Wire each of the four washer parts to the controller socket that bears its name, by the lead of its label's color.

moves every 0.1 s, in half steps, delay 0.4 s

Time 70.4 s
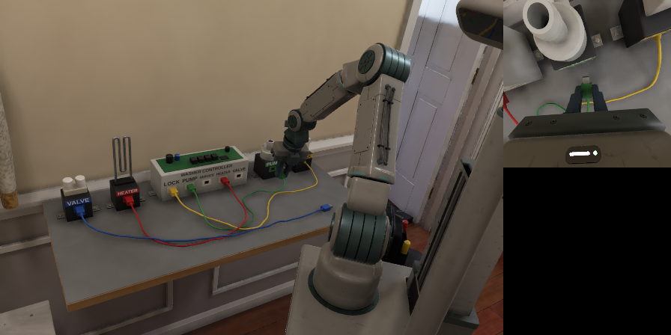C530 R541685560485597518593508535019e584568494

R500500500
hold
hold
R497500507502500495500
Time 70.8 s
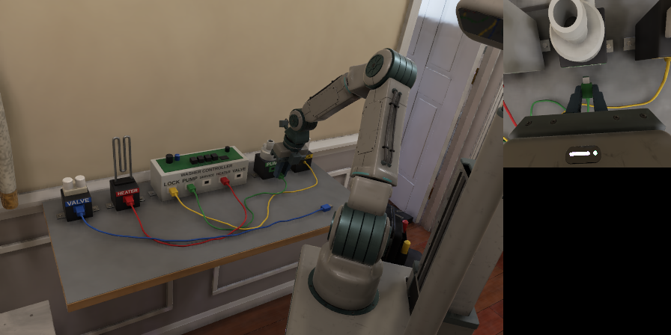C530 R540685560482597516586508550019e587570495

R493500516507500490500
R489500519506500492500
R491500516
R493500515
R492500514
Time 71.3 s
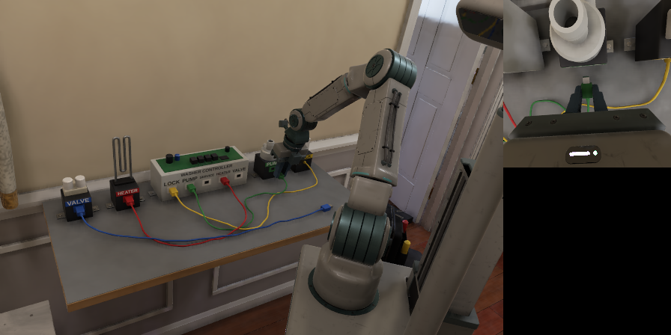C530 R540685561483597516586506550019e586570495

R491500516502500501500
R489502519
R484502526
R483502527504500502500
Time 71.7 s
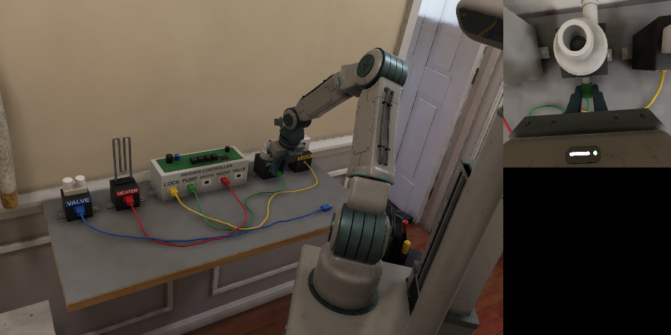C530 R538685565487597519586502550019e582571497

R482502529507500503500
R488502521509500504500
R496502509505500502500
R501502498502500501500
